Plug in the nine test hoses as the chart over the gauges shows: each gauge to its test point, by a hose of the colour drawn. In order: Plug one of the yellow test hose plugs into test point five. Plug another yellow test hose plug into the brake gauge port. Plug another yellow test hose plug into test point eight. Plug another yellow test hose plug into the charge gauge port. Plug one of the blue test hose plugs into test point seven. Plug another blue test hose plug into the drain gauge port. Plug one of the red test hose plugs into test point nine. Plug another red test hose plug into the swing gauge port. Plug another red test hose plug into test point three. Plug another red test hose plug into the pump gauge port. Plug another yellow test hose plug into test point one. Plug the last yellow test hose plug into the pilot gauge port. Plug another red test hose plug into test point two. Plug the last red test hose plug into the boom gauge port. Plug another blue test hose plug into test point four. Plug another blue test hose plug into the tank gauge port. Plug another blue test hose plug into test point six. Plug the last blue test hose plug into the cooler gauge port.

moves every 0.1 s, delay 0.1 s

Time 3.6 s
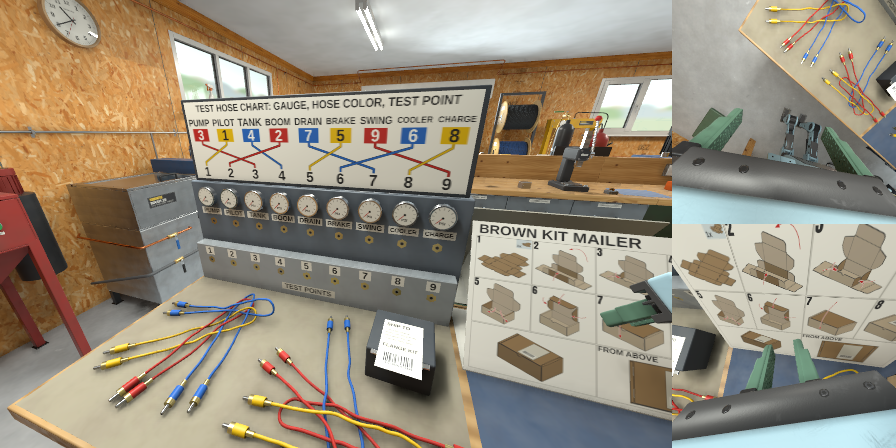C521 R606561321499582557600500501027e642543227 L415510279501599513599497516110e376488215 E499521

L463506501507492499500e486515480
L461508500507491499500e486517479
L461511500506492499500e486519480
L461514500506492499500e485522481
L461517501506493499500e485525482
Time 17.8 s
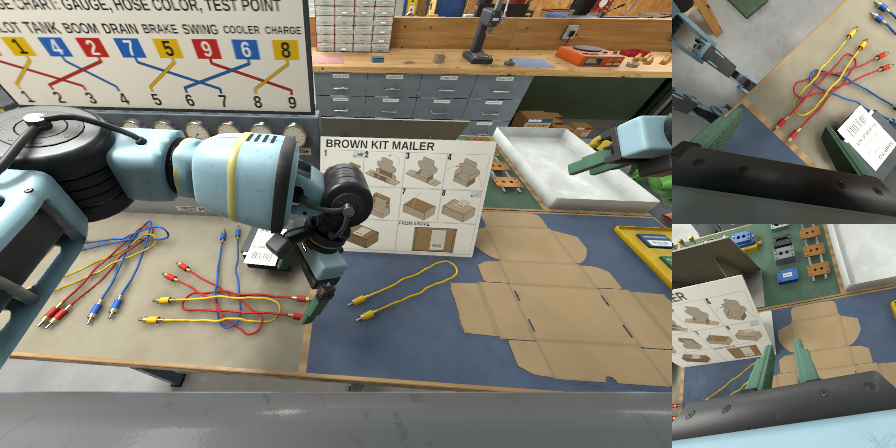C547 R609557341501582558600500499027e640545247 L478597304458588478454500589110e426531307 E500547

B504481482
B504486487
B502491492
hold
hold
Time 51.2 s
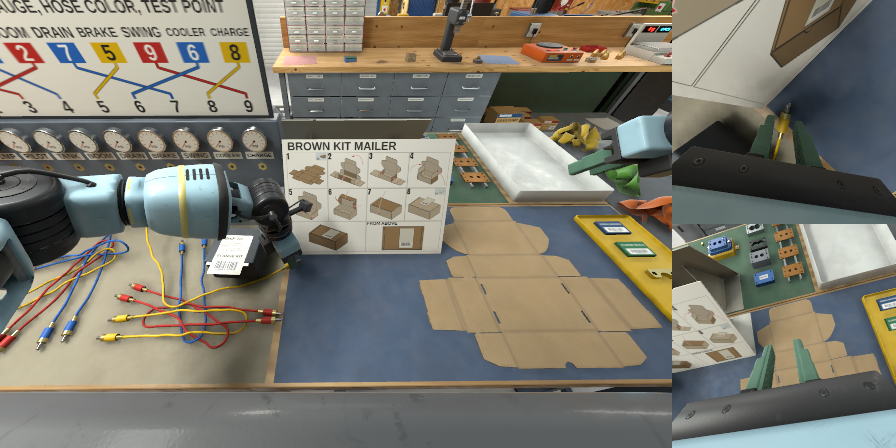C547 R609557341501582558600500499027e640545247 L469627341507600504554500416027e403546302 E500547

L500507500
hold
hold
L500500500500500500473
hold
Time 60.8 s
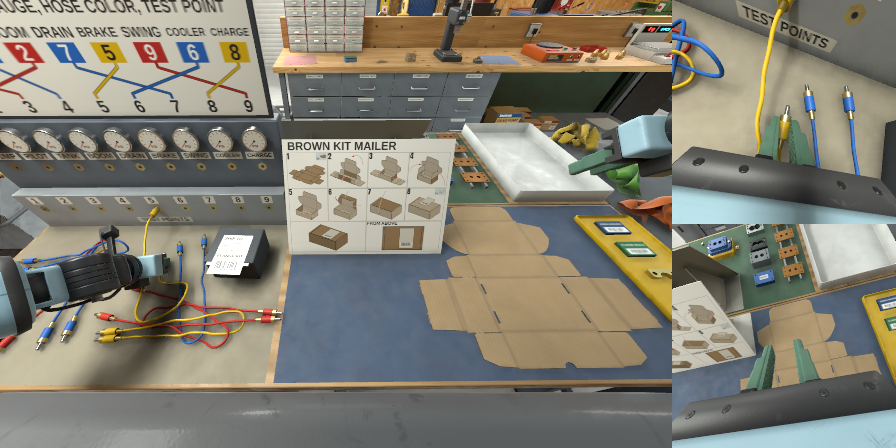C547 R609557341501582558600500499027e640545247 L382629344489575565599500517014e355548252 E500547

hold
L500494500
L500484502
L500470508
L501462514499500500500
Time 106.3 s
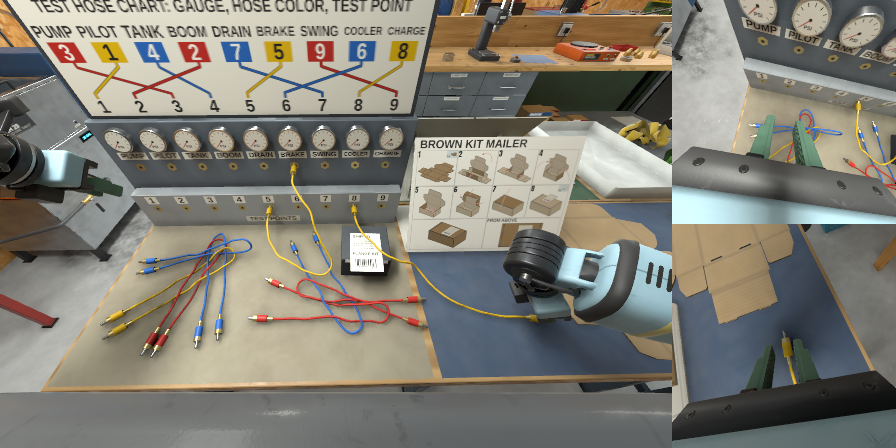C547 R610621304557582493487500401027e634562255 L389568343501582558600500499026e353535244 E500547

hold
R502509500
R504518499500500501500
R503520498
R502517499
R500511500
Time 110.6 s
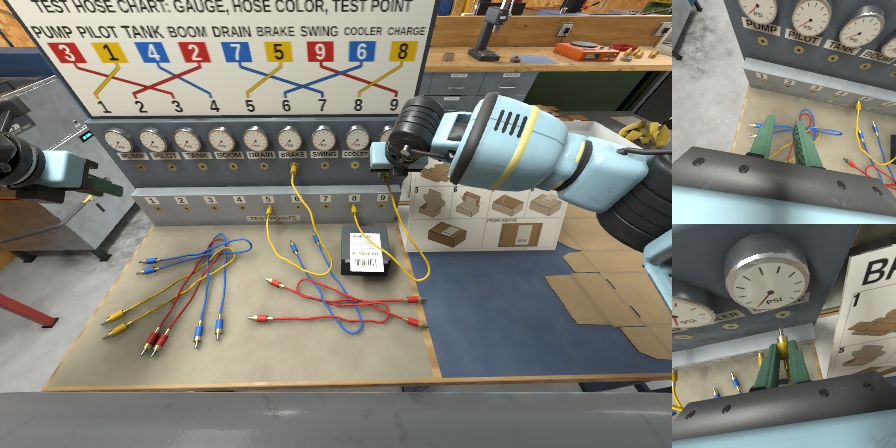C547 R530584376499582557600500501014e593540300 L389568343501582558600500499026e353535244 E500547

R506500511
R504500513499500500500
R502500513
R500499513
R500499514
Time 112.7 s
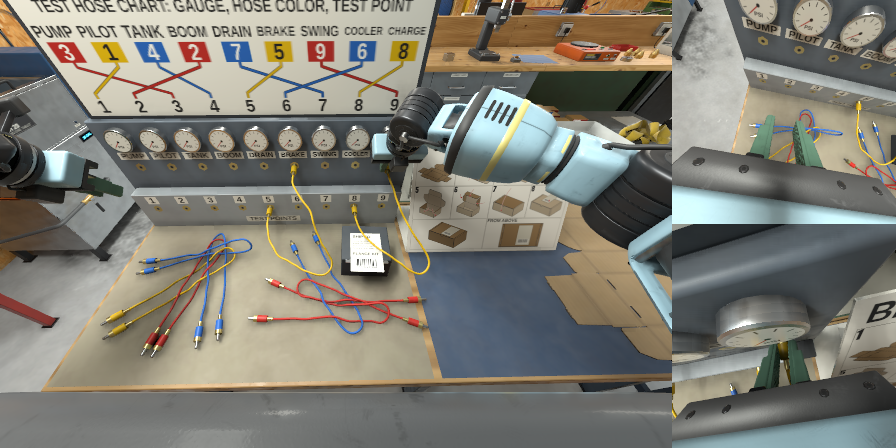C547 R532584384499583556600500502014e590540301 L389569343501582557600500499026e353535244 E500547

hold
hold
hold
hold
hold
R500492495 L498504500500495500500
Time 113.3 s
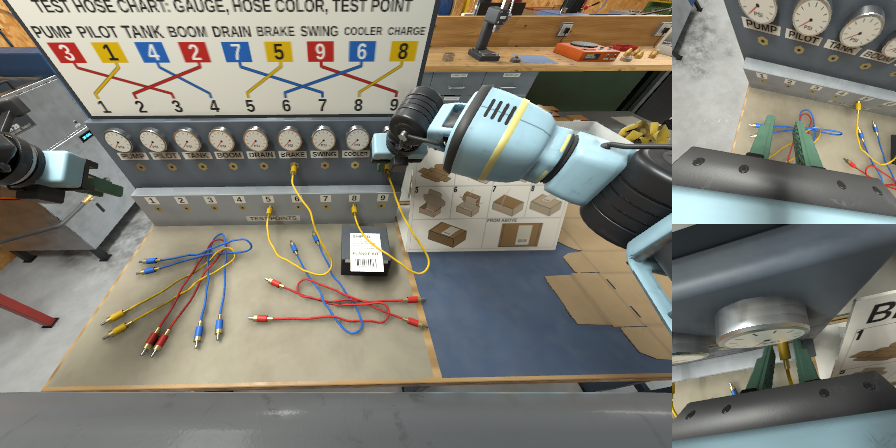C547 R532584384499583555600500502027e589540302 L389569343501582557600500499026e353535244 E500547

R502483488 L496510500500488500500
R506474479 L494516500500480500500
R511468472 L492521500500472500500
R518466466 L490527500500466500500
R525468462 L489530501501464501500
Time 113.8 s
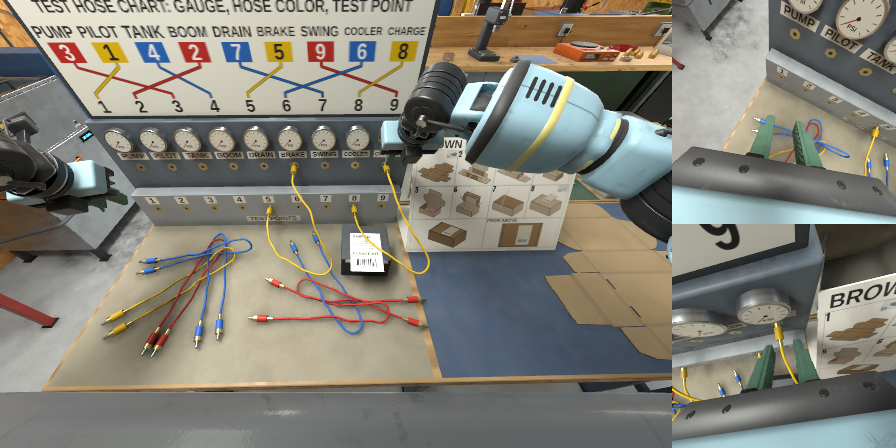C547 R535571374499583556600500502027e596535299 L386577343481582554594499534026e354535248 E500547

R533472461500501500500 L487532501501463501500
R538477462 L487532500500463500500e514501533
R543483464 L487533500500463500500
R547488467 L488533501500463500500
R551492470500501500500 L488537500500463500500
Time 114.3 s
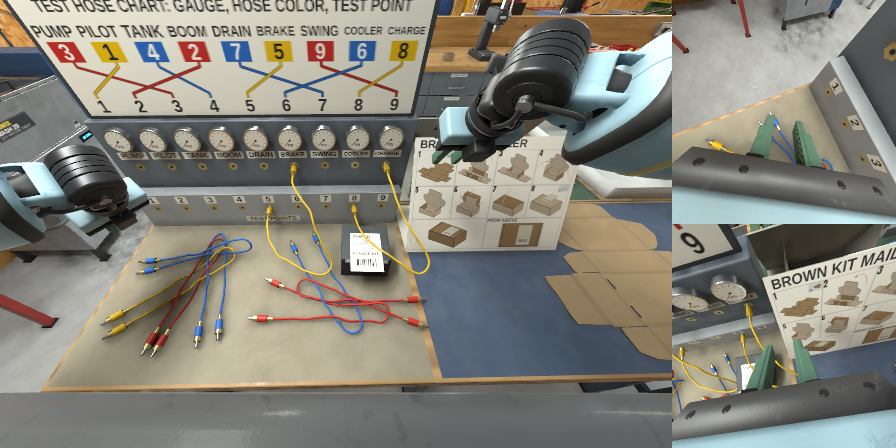C547 R555559353499583556600500501027e616530284 L378595344451582528550500587026e361536264 E500547

R553497474 L489538500501464501500
R555502478 L490540500501466501500
R556506482500500499500 L492540500500472500500
R556511487e523507453 L495533500500484500500
R555513492500501500500 L498523500
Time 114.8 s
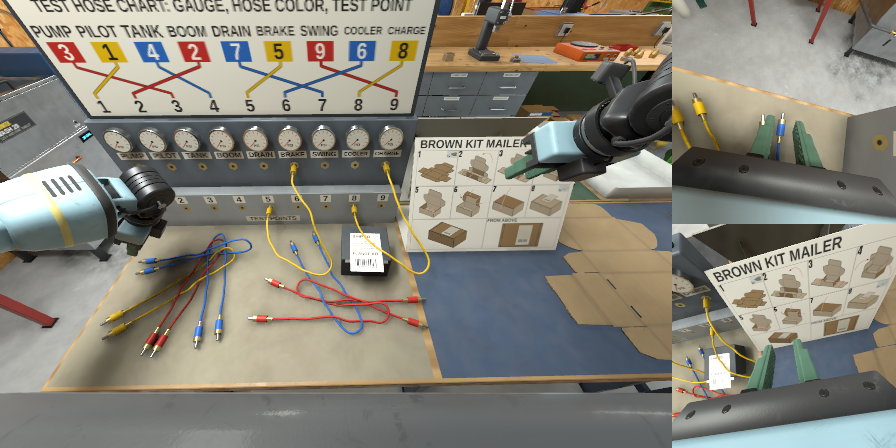C547 R584559340500582557600500500027e635534259 L373616344443582495491501600026e372546280 E500547

R550515497 L500512500
R543518502501501500500
R532515505
R520511505
R510505503 L499500500
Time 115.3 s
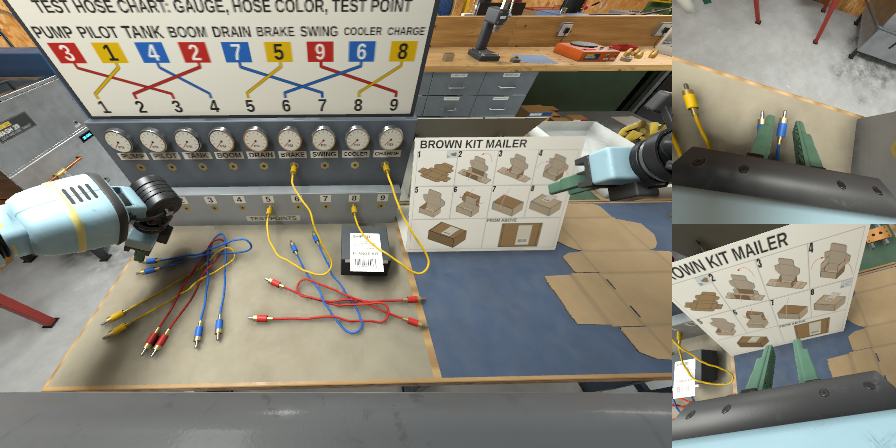C547 R607568340500582557600500499027e641537242 L373621344443582494490500600026e374549282 E500547

hold
R500500500
hold
L500501500500499500500
L500506501500499499500
L500511501500500499497
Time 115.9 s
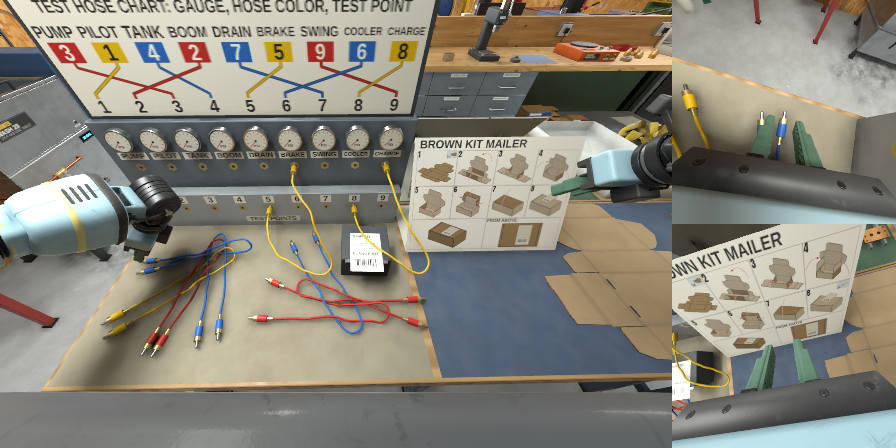C547 R608568341500582557600500499027e641538241 L373621344443582494490500599026e374549282 E500547

L499515501
L500516501
L500515500
L500512500500500499497
L500506500
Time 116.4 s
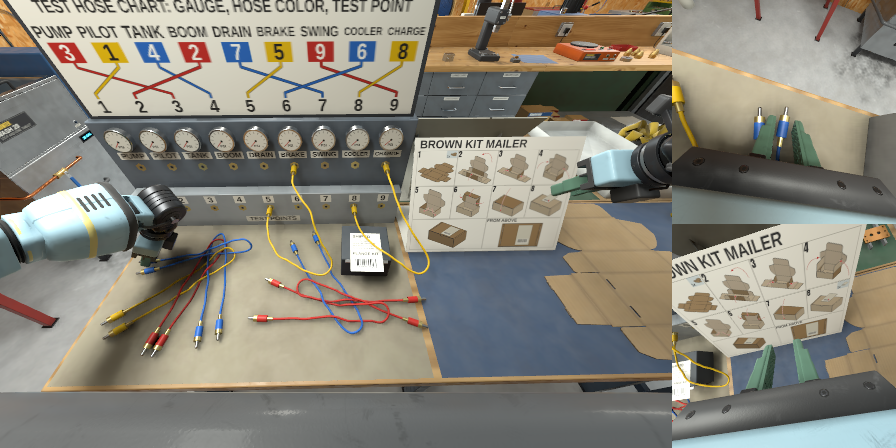C547 R608568341500582557600500499027e641538241 L373628344444582494489500599023e376552283 E500547

L500502499
L500501498500500500479
hold
hold
hold
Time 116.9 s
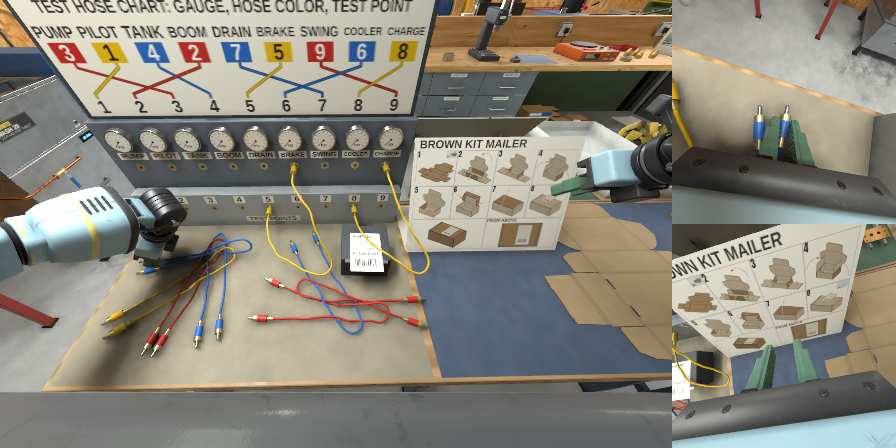C547 R608569341500582557600500499027e641538241 L373630344444583494489500599014e376553283 E500547

hold
hold
L501491500500502500500
L504479501500505500500
L507462503500509500500
L511451503500513501500e490475493
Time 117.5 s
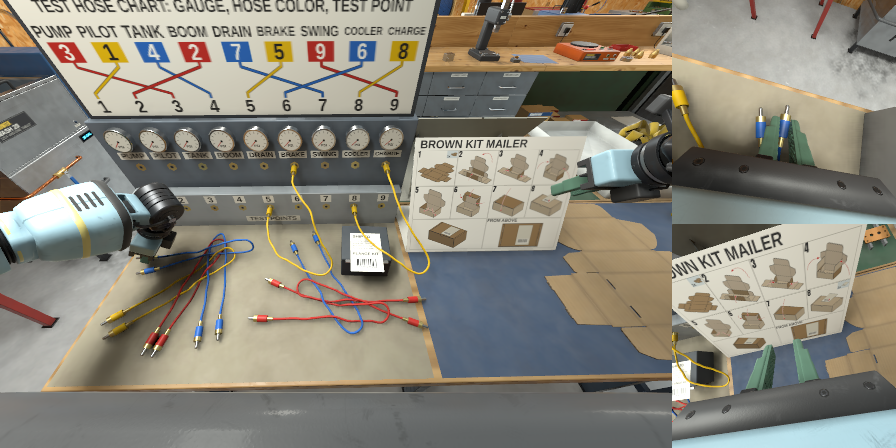C547 R608568341500582557600500499027e642538241 L374623344444583497495500600014e374551282 E500547

L516444505500516501500
L521444506499517501500
L527445508499518501500
L531446509500520501500
L535449510500521501500
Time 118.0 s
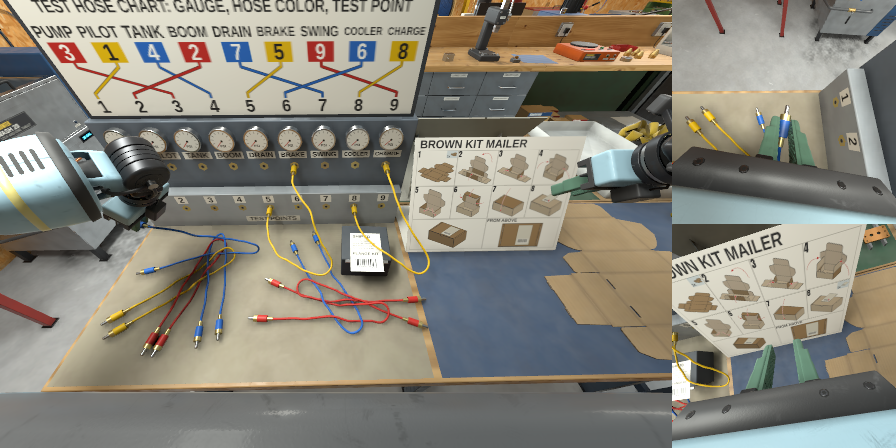C547 R608568341500582557600500499027e641538241 L385593348445582516527500596014e370538278 E500547

L538452511500521501500
L539453511501522501500
L539453511501522501500e509478506
L539453511501522501500e511475506
L539452511500522501500e512476506
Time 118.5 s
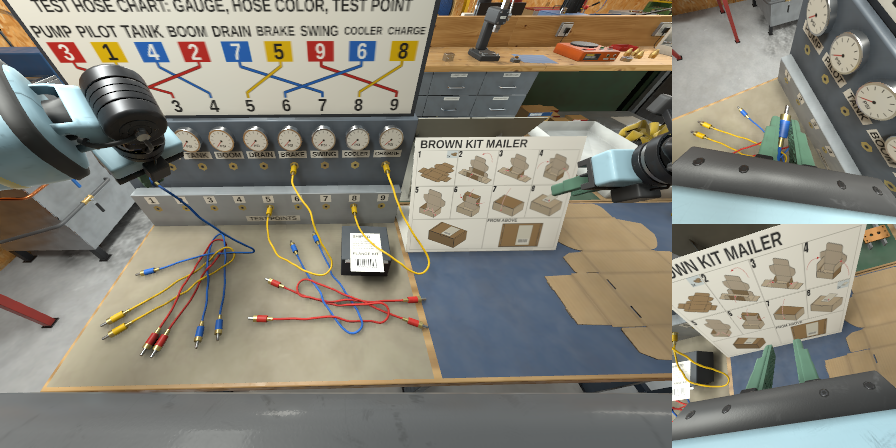C547 R608568340500582557600500499027e641538241 L406566353454580538564500577014e373527280 E500547

L538451511501522501500e513478506
L537452511501521500500e513481506
L534450510501520500500
L531450509501519500500
L526448507501518500500
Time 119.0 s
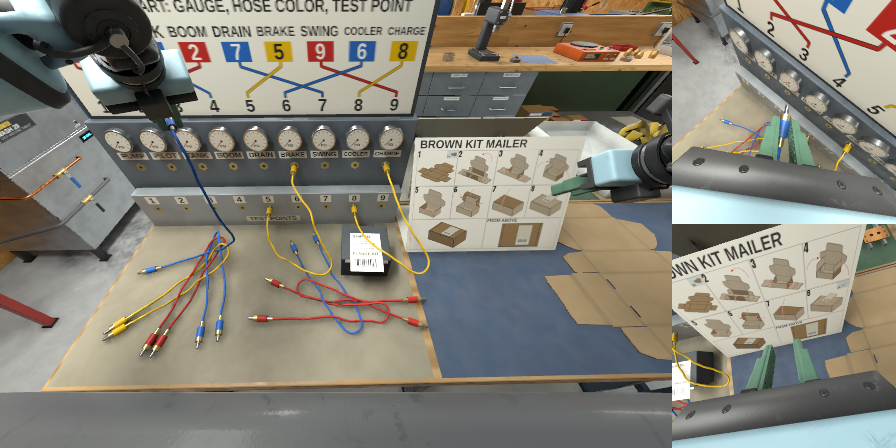C547 R608568341500582557600500499027e641538241 L426539358472579555589500545014e380515284 E500547

L521447506501516500500
L517446505501514500500
L513446504500512501500
L510447503500511501500
L508447503501511500500
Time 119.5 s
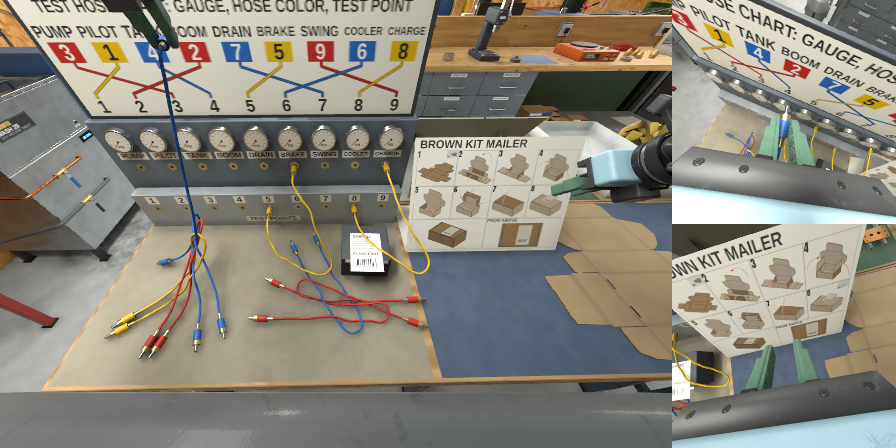C547 R608568341500582557600500499027e641538241 L436510361488578561598500519014e388504285 E500547

L504447502501510500500
L498451500500509500500
L482468497499507500500
L465487494499504500500
L456501493498502499500
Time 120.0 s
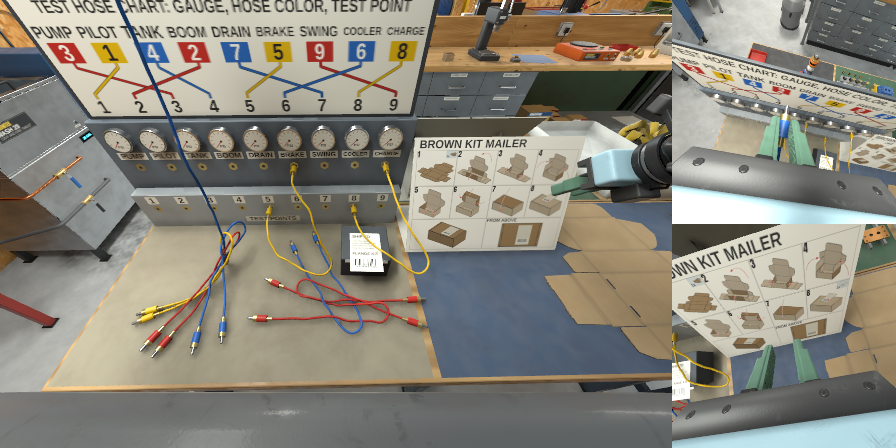C547 R608569341500582557600500499027e641538241 L432487360498578562600500502014e395494283 E500547

L455507492497500500500
L456510492497500500500e476509486
L458510492497500500500e477509485
L457510492497500500500
L456510492497499500500
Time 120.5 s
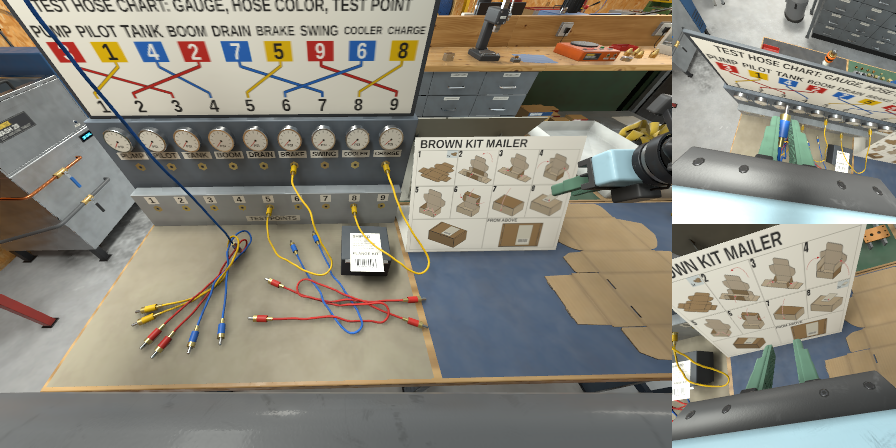C547 R608568341500582557600500499027e641538241 L409491356500581559600500501014e382499276 E500547

L456511492497499500500
L457509492498500500500
L458509492498500500500
L459509492497500500500
L466507493
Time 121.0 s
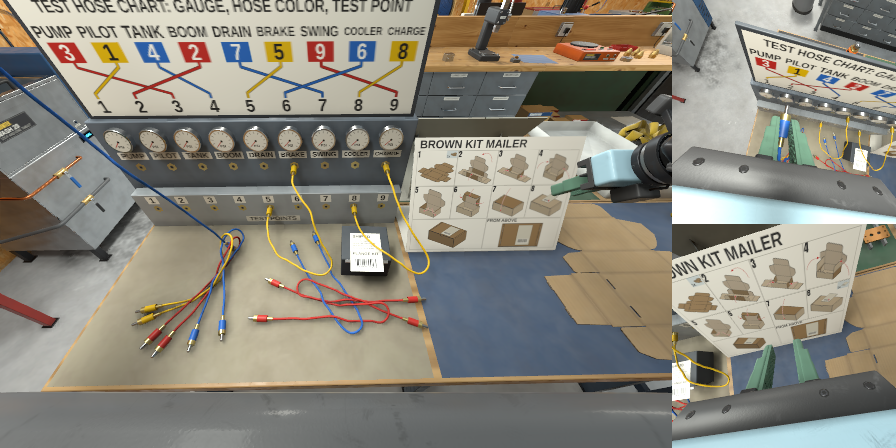C547 R608568341500582557600500499027e641538241 L385497352500583555600499501014e373505270 E500547

L476505495498500501500
L491503499499500501500
L505500503501499500500
L519499507502499500500
L528498509503500500500
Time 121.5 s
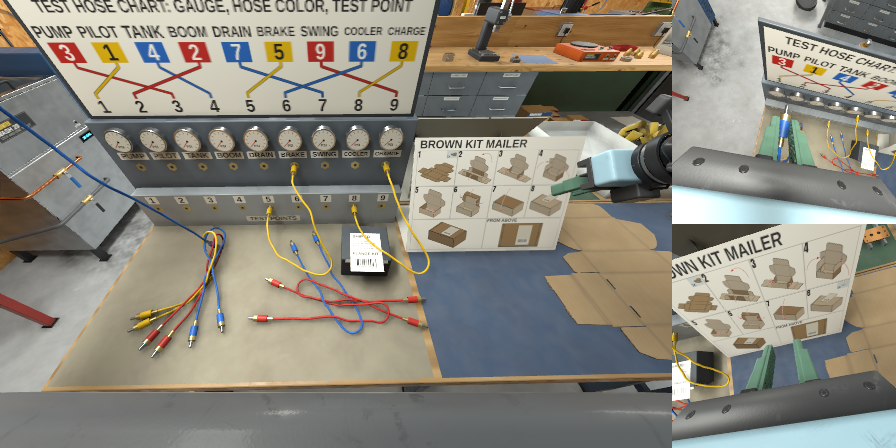C547 R608568341500582557600500499027e641538241 L379499352499584554600500502014e370507268 E500547

L532498510504501500500
L533498511504500500500
L532498510503500500500e508494506
L532499510503501500500
L534500508504500500500
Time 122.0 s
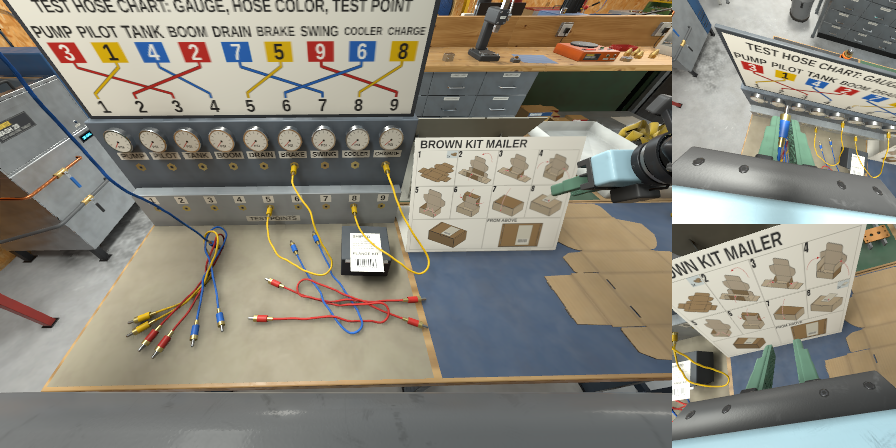C547 R608568341500582557600500499027e641538241 L396498357499580559600500502014e374505271 E500547

L535504504504500500500
L535509494
L535516485501501500500
L533522477
L530525471500500499500
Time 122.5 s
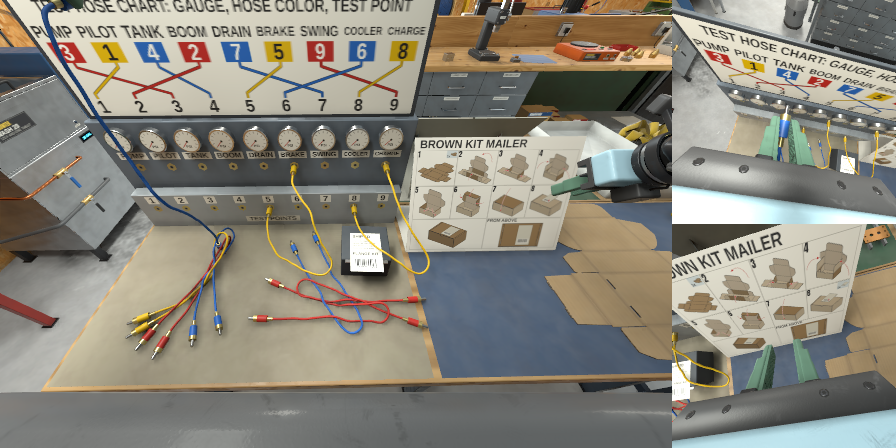C547 R608568341500582557600500499027e641538241 L415503354499577564600501501014e375506274 E500547

L529525469
L529525470
L530525470
L530526469e498501498
L529528469e499500499
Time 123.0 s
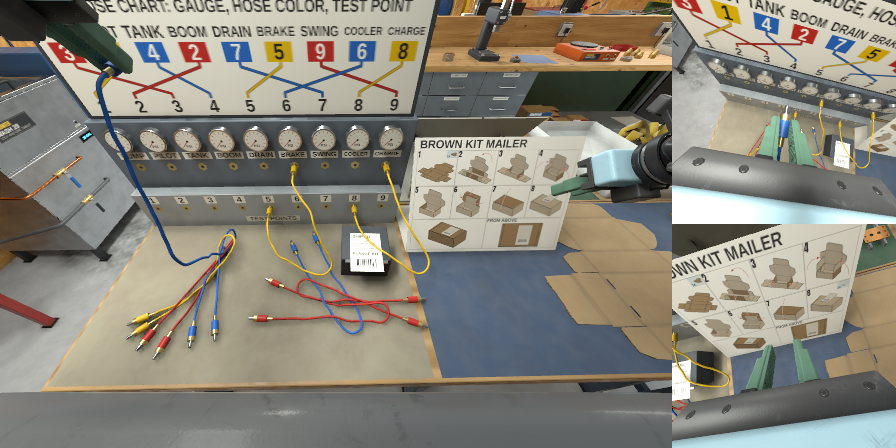C547 R608568341500582557600500499027e641538241 L431517338499577564600500502014e371510271 E500547

L529531469e501502503
L530537469e504502507
L531542470e508501511
L533545474498501500500e514500517
L534550480
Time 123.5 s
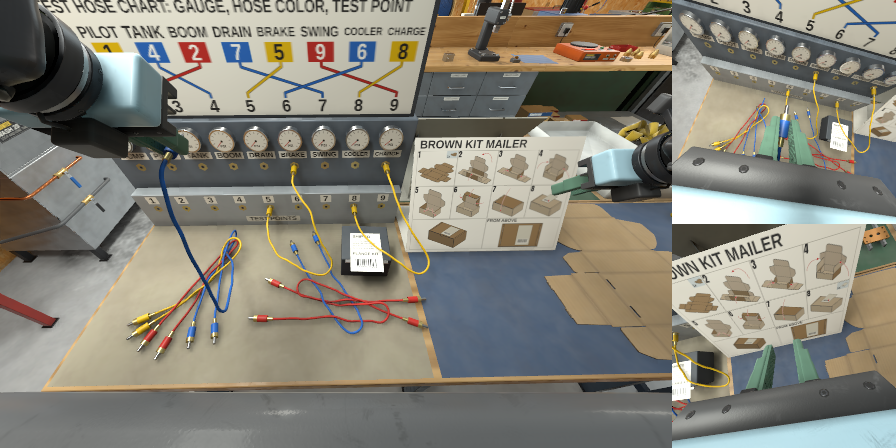C547 R608568341500582557600500499027e641538241 L448537321499577563600500502014e373510274 E500547

L536550488498500499500
L536550496498500499500
L535551504497500499500
L534551511e535519531
L532550518498500500500
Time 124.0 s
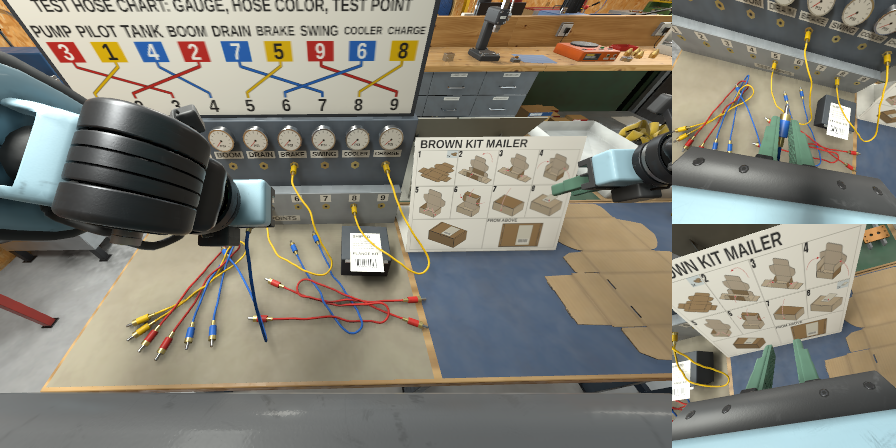C547 R608568340500582557600500499027e641538241 L467564318499580560600500502014e389516291 E500547

L531548524
L528545531499501500500
L526543537499501500500
L522541542499500500500
L519539546
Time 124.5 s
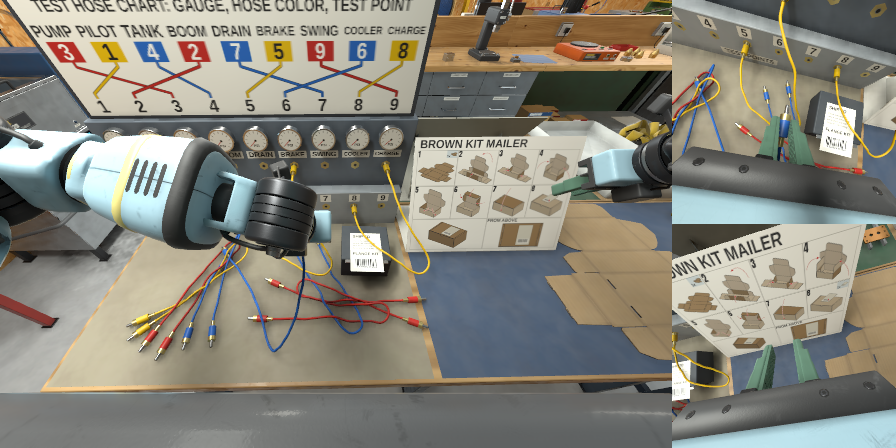C547 R608568340500582557600500499027e641538241 L483590333499582557600500502013e407529303 E500547

L516535550500500499500
L513532552
L508528551500501500500
L504523547
L501516537
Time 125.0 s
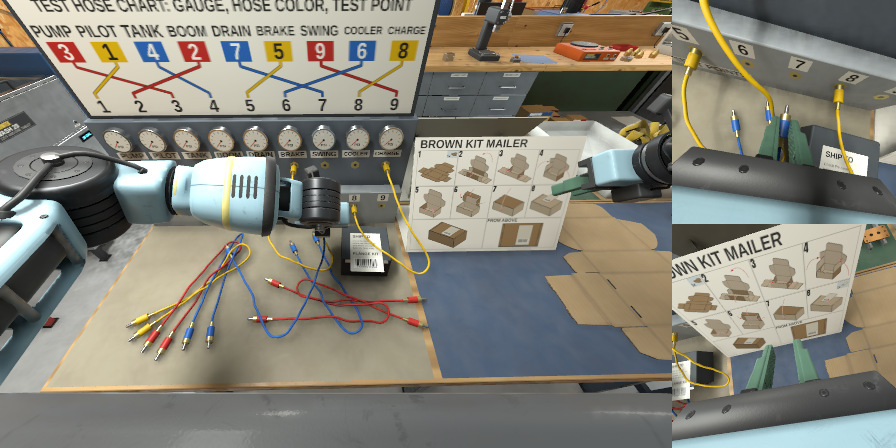C547 R608568340500582557600500499027e641538241 L491608360499583556600500502013e419542307 E500547

L499510525
L498504514
hold
hold
hold
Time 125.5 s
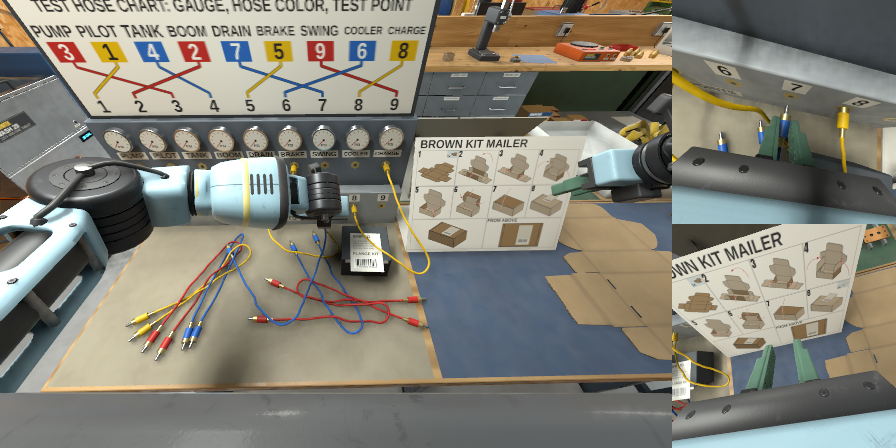C547 R608568340500582557600500499027e641538241 L491612369499583556600500502014e424546307 E500547

hold
hold
L500499501
hold
hold
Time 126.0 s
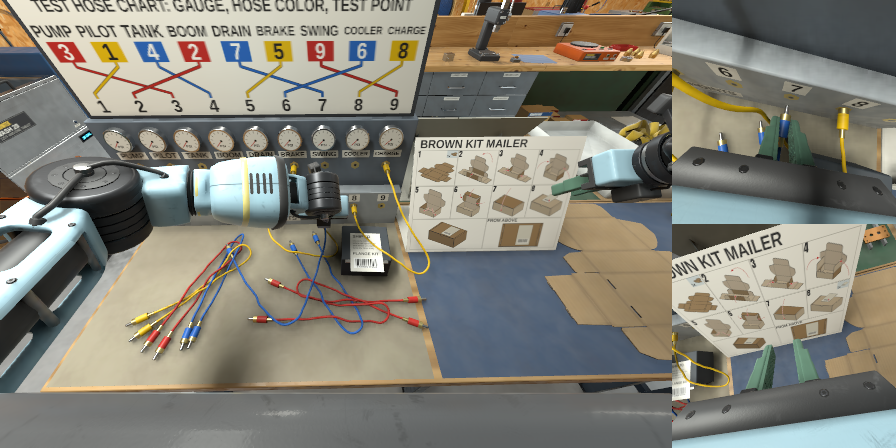C547 R608568340500582557600500499027e641538241 L491612369499583556600500502014e424546307 E500547

hold
hold
hold
hold
hold
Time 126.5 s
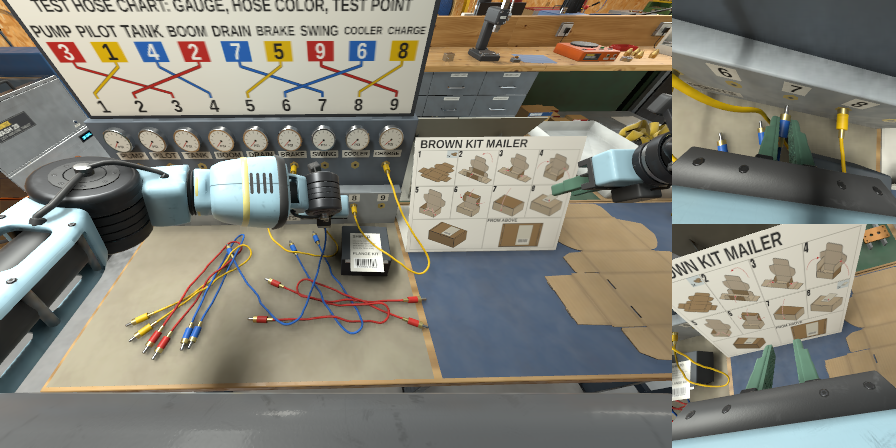C547 R608568340500582557600500499027e641538241 L491612369499583556600500502014e424546307 E500547

hold
hold
hold
hold
hold
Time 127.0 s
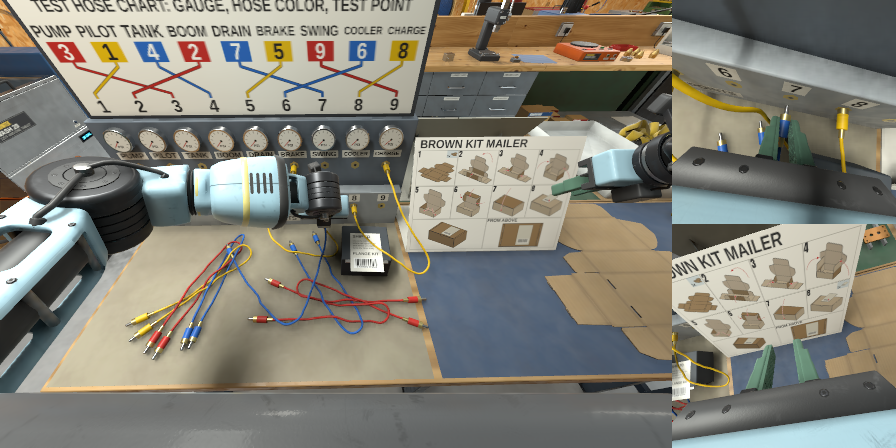C547 R608568340500582557600500499027e641538241 L491612369499583556600500502014e424546307 E500547

hold
hold
hold
hold
hold
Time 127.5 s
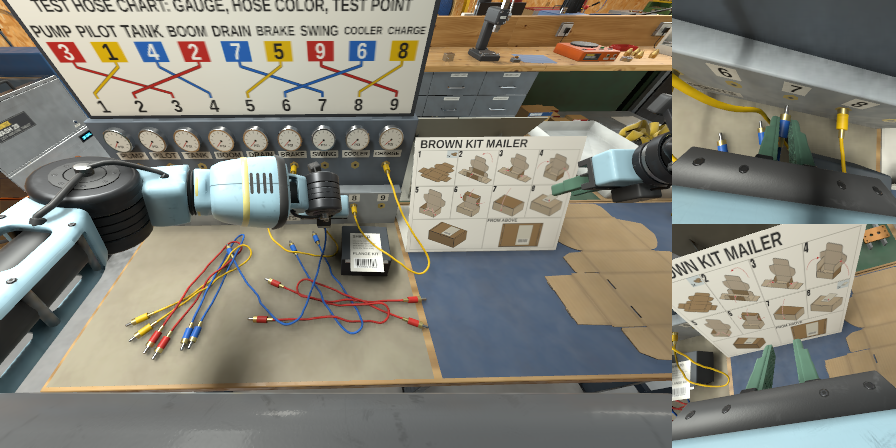C547 R608568340500582557600500499027e641538241 L491612369499583556600500502014e424546307 E500547

hold
hold
hold
hold
L500493492
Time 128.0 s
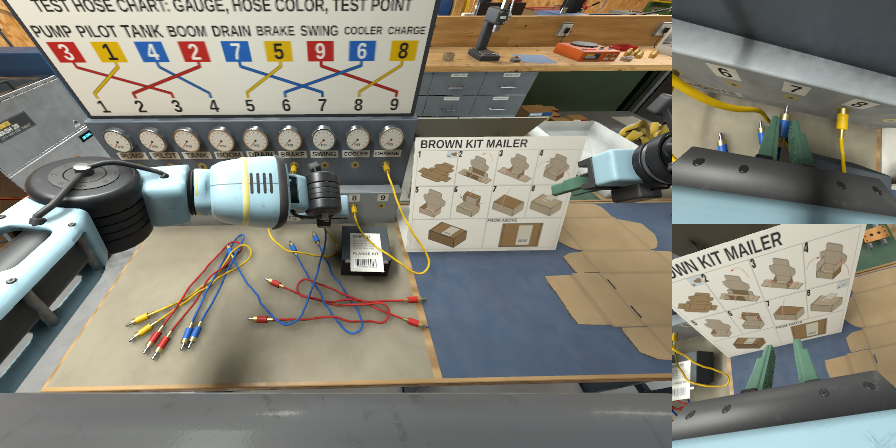C547 R608568340500582557600500499027e641538241 L491612369499583556600500502014e424546307 E500547

L500484483
L501474473
L500467464
L496459462499499500500
L490453465
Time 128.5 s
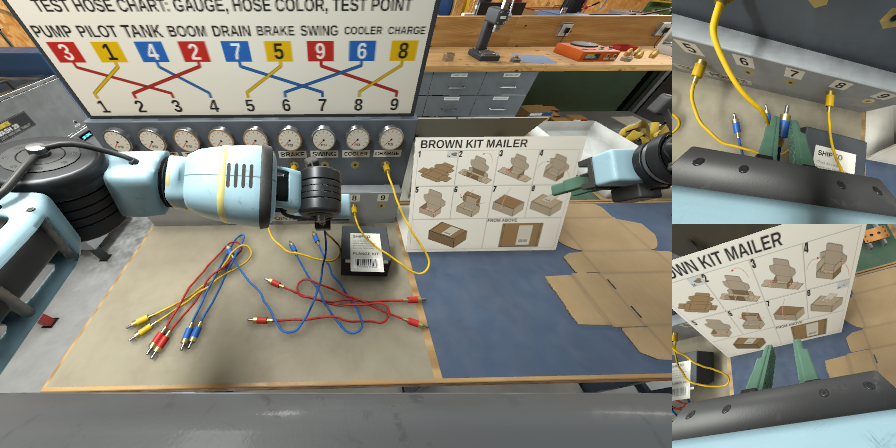C547 R608568340500582557600500499027e641538241 L491599355499582557600500502014e419539307 E500547

L482449474498500500500e476466490
L474447483497500500500
L469446490
L467448494497500501500
L467447496497500501500
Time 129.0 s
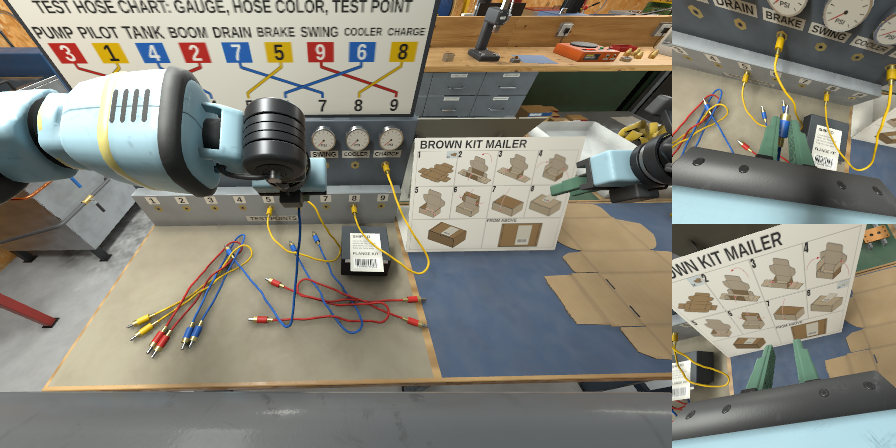C547 R608569341500582557600500499027e641538241 L478571345499584555600500502014e405523301 E500547

L467446496
L468446496498499500500
L469446496497499500500
L472447497
L476447499498500500500
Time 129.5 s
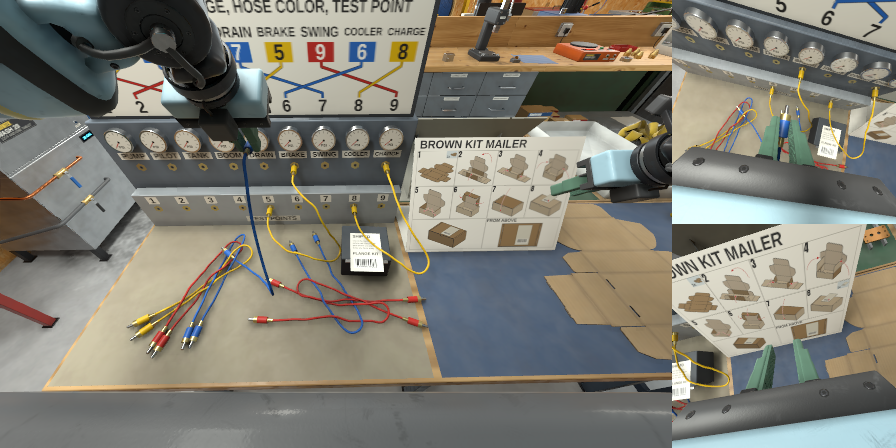C547 R608569341500582557600500499027e641538241 L461542343499586551600500502014e391512291 E500547

Re500500501 L480448500e497479487
L483449501499500500500
L487450502
L490451502499500501500
L493454503
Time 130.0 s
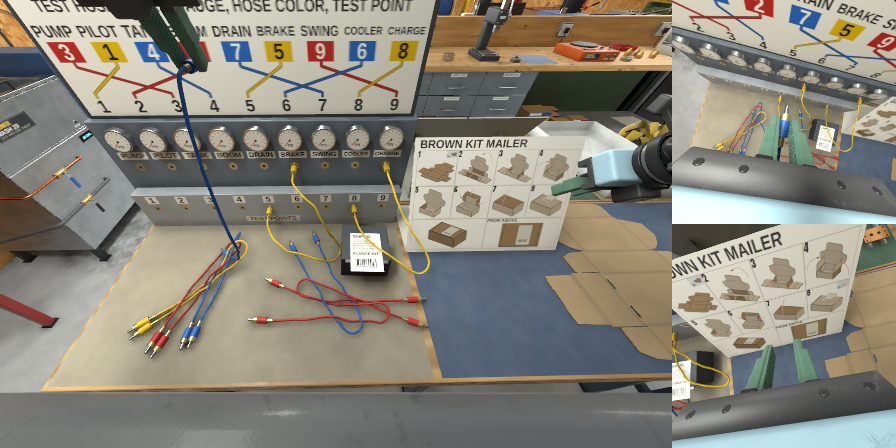C547 R608568340500582557600500499027e642538241 L451514342500587549600499501014e390501284 E500547

L495456504
L497458504500499500500
L497461504
L497465504500500500500
L498469503500500500500
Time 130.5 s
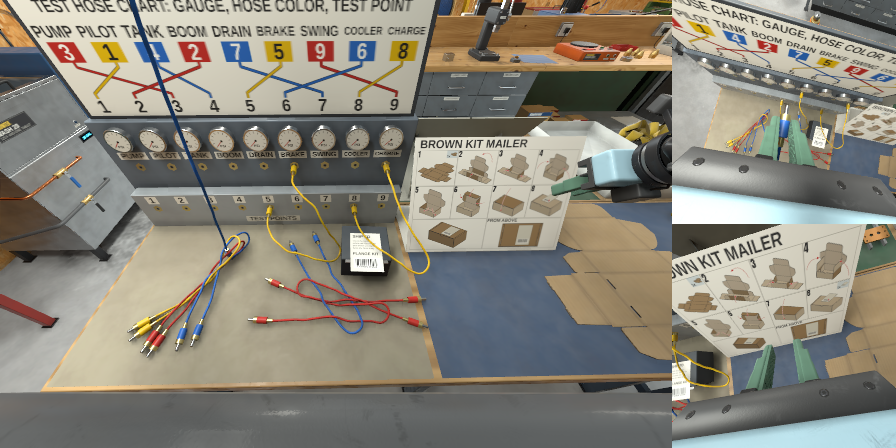C547 R608568340500582557600500499027e641538241 L449491344500588548600500501014e399491282 E500547

L498472502
L498475502
L498478502
L498481502
L499483502
